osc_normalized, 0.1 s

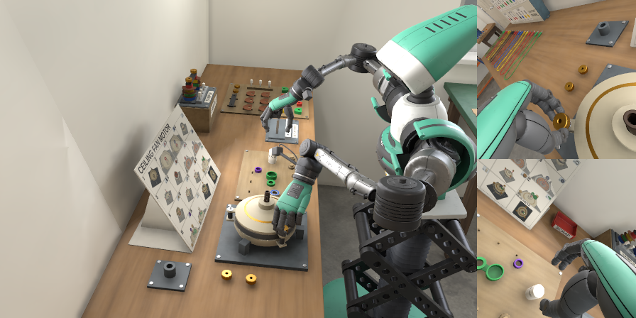R 448 -215 151, 0 1 -100, 100 1 0, 56, tips 15 11 124, 24 82 125, 7 82 126, -10 40 66, -21 39 60. L 410 275 106, 1 0 -100, -46 -89 0, 18, tips 15 -30 124, 23 -64 126, 6 -62 125, -10 -43 56, -22 -41 51. Base. Camera 456 1283 926, 7 -85 -52, -99 -10 3

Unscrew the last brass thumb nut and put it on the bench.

[0.000, 0.000, 0.000, 0.000, 0.000, 0.000, -0.17, 0.000, 0.000, 0.000, 0.000, 0.000, 0.000, 0.000, 0.000, 0.000, 0.000, 0.000, 0.000, 0.000, 0.000, 0.000, 0.000, -0.002, -0.001, 0.003, -0.001, 0.328, 0.93, 0.000, 0.000, 0.000, 0.000, 0.000, 0.000, 0.000, 0.000, 0.000, 0.000, 0.000, 0.000, 0.000, 0.000, 0.000, 0.000, 0.000, 0.000]
